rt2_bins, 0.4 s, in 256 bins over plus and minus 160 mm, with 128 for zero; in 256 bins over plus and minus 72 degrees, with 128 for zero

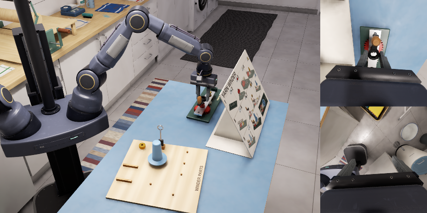R 375 -424 1169, 0 0 -100, 0 -100 0, 110. L 271 652 950, 0 0 -100, -76 -65 0, 34. Base. Camera 1341 -19 1768, -76 32 -57, 41 91 -4

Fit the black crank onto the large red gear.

0 128 128 128 128 128 128 0 128 127 119 128 128 128 198 128 128 128
